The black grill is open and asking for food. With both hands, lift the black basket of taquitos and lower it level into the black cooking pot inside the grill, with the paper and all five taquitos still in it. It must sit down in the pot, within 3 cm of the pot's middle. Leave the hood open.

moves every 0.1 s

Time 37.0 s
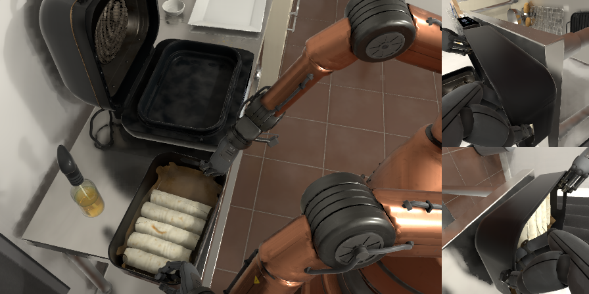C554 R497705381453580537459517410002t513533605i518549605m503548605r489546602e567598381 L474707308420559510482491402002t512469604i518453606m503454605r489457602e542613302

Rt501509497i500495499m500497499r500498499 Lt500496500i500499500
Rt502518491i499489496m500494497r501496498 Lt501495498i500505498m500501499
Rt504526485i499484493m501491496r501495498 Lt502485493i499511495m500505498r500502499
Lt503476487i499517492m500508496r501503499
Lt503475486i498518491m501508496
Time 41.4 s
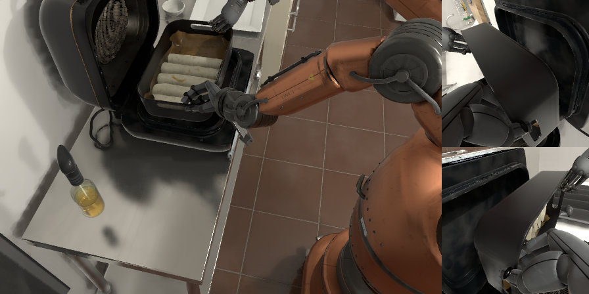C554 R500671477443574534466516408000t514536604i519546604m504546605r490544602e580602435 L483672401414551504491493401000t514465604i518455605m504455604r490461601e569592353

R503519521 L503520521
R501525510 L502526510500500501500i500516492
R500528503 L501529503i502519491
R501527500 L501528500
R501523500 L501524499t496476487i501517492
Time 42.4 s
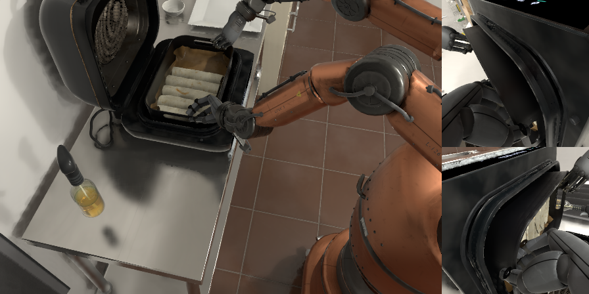C554 R501693485444575534466517407000t514536604i519546604m504546604r490544601e578621441 L484694410415552503492492401000t510467604i523456605m504457604r490461601e567609361

L500503498i494508496
Lt501475487i496513494
Lt502477488i497516493m500507497
hold
hold
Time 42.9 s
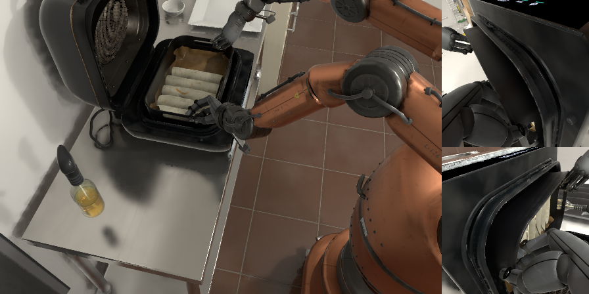C554 R501693485445576534466517408000t514535604i519546604m504546604r490544601e578622441 L484694410415553504491492401000t509466603i520455605m504455604r490461601e566609360

Lt503476488i496513494
hold
R500499500500500499500t500516493i498492497m500495498r500499500 L501502498499500499500t501484494i497508497m500503499
Rt500503499i500499500m500499500 Lt500497499i501502499m500501499
R500498500t500498500i500502500m500502500r500502500 Lt500502500i502499500m500498500r500498500
Rt500496500i501503500m500504500r500504500 Lt500504500i502497500m500496500r500496500
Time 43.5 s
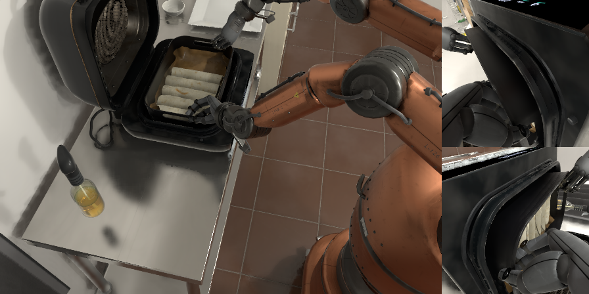C554 R500693485445576534466517407001t514534604i519548605m504547605r489544601e578623441 L484694410416554504491492401001t509468604i521454605m503455604r490460601e566609360

Rt499492500i501507500m500507500r499509501 Lt501508500i501492500m500492500r500488501
Rt499491500i500508500m500507500r500508501 Lt502508500i499491499m500492500
Ri499504500m500504500r500507500 L501501499t503505501i498491500m500495501r500492501
Rt499497500 Li496494500r499494501
R501498500r500502500 L501498500
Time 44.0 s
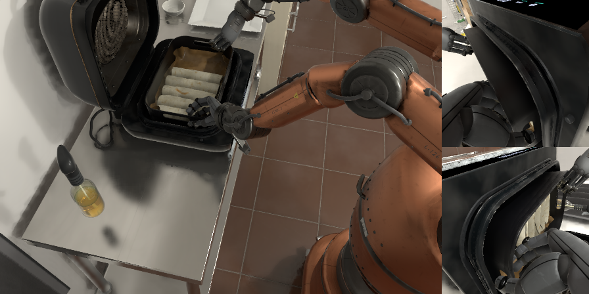C554 R500693485445576534466517407017t513525604i518555605m504554605r489554602e578622441 L484694409416554503491492401018t511476604i520444605m503446605r490449602e566609359

R502493499 L502493500i496499500
R503486499 L503485500i497501500
R504477499i500500501m500500501 L504477499i500503500
R507474498 L507474498
R512475497 L512475497
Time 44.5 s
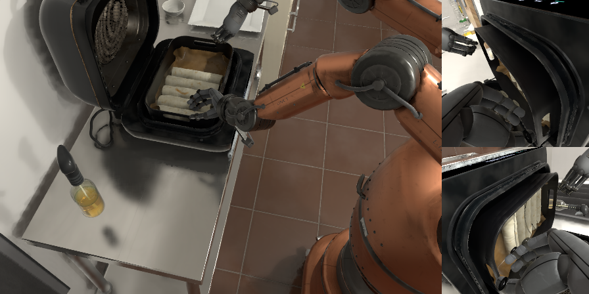C554 R502684485445576534466517408018t512524604i518555606m504555605r489555602e579614440 L486686409416554503491492401018t512476605i517444605m503446605r489445602e568601358

R518479496 L517479496
R523482494 L523483495
R529486493 L530486493
R536488491 L537488491
R541489490 L540490490
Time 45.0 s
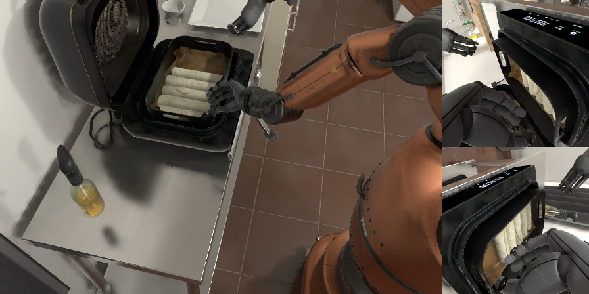C554 R516675481445576534466517408017t512524604i518555606m504554606r489555602e585595437 L500677406416554503491492401017t512476605i517445605m503446605r489445602e579589359

R540491490 L539491491e530481504
R533493492 L533492493e527485503
R522495494 L523495494e519489501
R514497497 L514497496e511493500
L506499498e505497500
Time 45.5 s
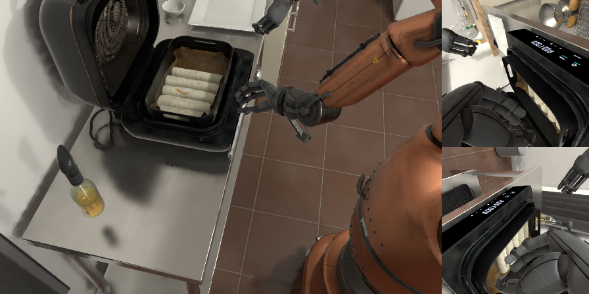C554 R532672478445576534466517408017t512524604i518555606m504554606r489555602e593584435 L515673403416554503491492401017t512476605i517445605m503446605r489445602e591581360

Le501499500
R500499500
hold
hold
hold
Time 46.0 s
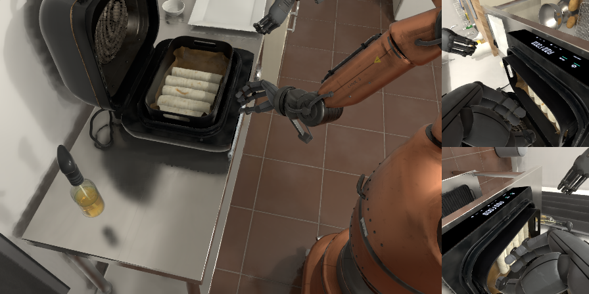C554 R532672478445576534466517408017t512524604i518555606m504554606r489555602e594584435 L516673403416554503491492401017t512476605i517445605m503446605r489445602e591581360

R500500500
hold
hold
hold
hold
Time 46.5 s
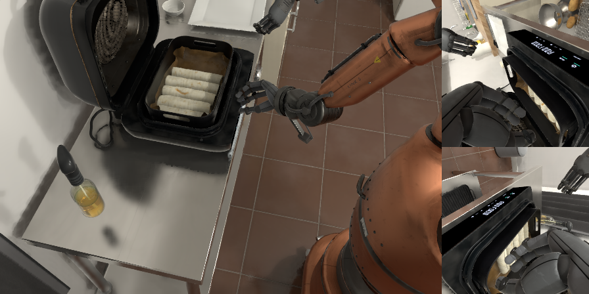C554 R532672478445576534466517408017t512524604i518555606m504554606r489555602e594584435 L516673403416554503491492401017t512476605i517445605m503446605r489445602e591581360

done
